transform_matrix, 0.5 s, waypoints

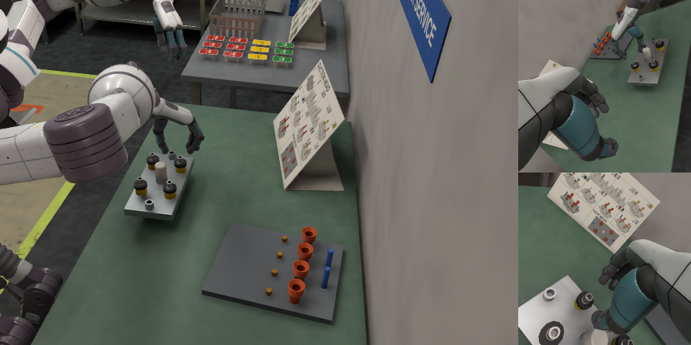R 562 235 167, 0 -1 -100, 93 36 0, 49, tips 21 23 153, 34 93 154, 9 93 154. L 452 578 303, 0 0 -100, -71 71 0, 50, tips 21 -23 153, 30 -93 155, 6 -94 154. Base. Camera 888 -952 981, -6 81 -59, 99 12 6
right matrix: -0.358 0.934 0.004 0.562 0.933 0.359 -0.010 0.235 -0.011 0.000 -1.000 0.167; gripper: 0.049; thumb: 0.021 0.023 0.153; index: 0.034 0.093 0.154; middle: 0.009 0.093 0.154
left matrix: -0.708 -0.706 0.001 0.452 -0.706 0.708 0.003 0.578 -0.003 0.001 -1.000 0.303; gripper: 0.050; thumb: 0.021 -0.023 0.153; index: 0.030 -0.093 0.155; middle: 0.006 -0.094 0.154
base: 0.000 0.000 0.000

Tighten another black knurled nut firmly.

right matrix: -0.419 0.908 0.010 0.562 0.908 0.419 0.000 0.254 -0.005 0.009 -1.000 0.127
left matrix: -0.708 -0.706 0.002 0.452 -0.706 0.708 0.002 0.578 -0.003 0.000 -1.000 0.303; gripper: 0.049
